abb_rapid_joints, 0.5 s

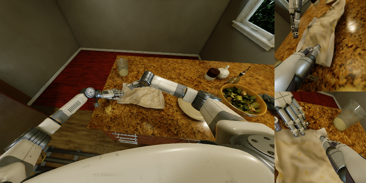R joints 48 31 -65 95 40 -69 33, 558 -87 999, -14 -6 -99, 90 41 -15, 28, tips 55 104 75, 26 140 101, 4 154 102, -18 145 98, -40 123 85. L joints 36 36 -53 81 81 -50 -49, 551 126 935, 4 -10 -99, -36 93 -11, 30, tips 55 -104 74, 27 -143 97, 4 -154 102, -18 -145 97, -40 -123 85. Torso joints 894. Base. Head -9 53. Camera 123 -12 1597, 59 -10 -80, -16 -99 0
T_ROB_R: MoveAbsJ [48.3,30.8,-64.8,95.0,40.3,-69.3,33.2], vmax, fine, tool0;
T_ROB_R: g_MoveTo 28.1;
T_ROB_R: Set_thumb [55.5,104.0,74.5];
T_ROB_R: Set_index [26.3,140.5,100.8];
T_ROB_R: Set_middle [4.4,153.6,101.6];
T_ROB_R: Set_ring [-18.1,144.5,97.6];
T_ROB_R: Set_little [-40.1,122.5,85.5];
T_ROB_L: MoveAbsJ [36.1,35.6,-52.9,80.8,80.7,-49.8,-48.8], vmax, fine, tool0;
T_ROB_L: g_MoveTo 29.6;
T_ROB_L: Set_thumb [55.2,-103.7,74.4];
T_ROB_L: Set_index [26.9,-143.1,97.2];
T_ROB_L: Set_middle [4.4,-153.6,101.7];
T_ROB_L: Set_ring [-17.8,-145.0,97.4];
T_ROB_L: Set_little [-39.6,-122.6,84.8];
Set_torso [894.3];
Set_base [0.0,0.0,0.0];
Set_head [-9.1,53.1];

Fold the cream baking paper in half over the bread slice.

T_ROB_R: MoveAbsJ [45.9,27.6,-65.8,93.5,34.2,-67.7,38.2], vmax, fine, tool0;
T_ROB_R: g_MoveTo 28.2;
T_ROB_R: Set_thumb [55.6,104.2,74.7];
T_ROB_R: Set_index [27.1,143.3,97.0];
T_ROB_R: Set_middle [3.9,153.0,102.1];
T_ROB_R: Set_ring [-18.0,144.6,97.5];
T_ROB_R: Set_little [-40.1,122.6,85.3];
T_ROB_L: MoveAbsJ [34.1,33.3,-53.3,76.9,80.6,-47.3,-52.3], vmax, fine, tool0;
T_ROB_L: Set_index [26.9,-143.2,97.1];
T_ROB_L: Set_middle [4.4,-153.6,101.6];
T_ROB_L: Set_ring [-18.0,-144.8,97.6];
Set_head [-9.2,53.1];
